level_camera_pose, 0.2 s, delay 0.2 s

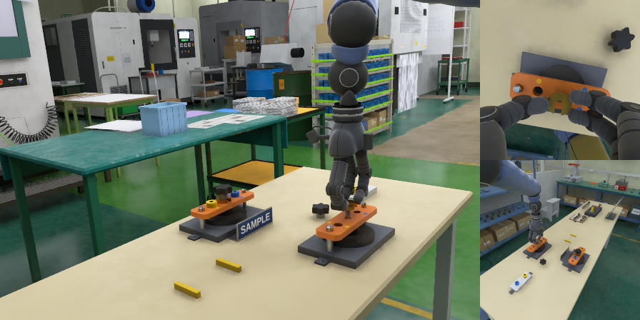R 205 328 865, 0 100 0, 55 0 84, 27, tips 0 -27 159, 15 22 160, -15 23 160. Base. Camera 417, -1 25 97, 100 6 0
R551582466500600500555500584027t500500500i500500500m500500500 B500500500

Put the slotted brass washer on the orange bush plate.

R551582466498600498554503584012t500505498i500497499m500495498
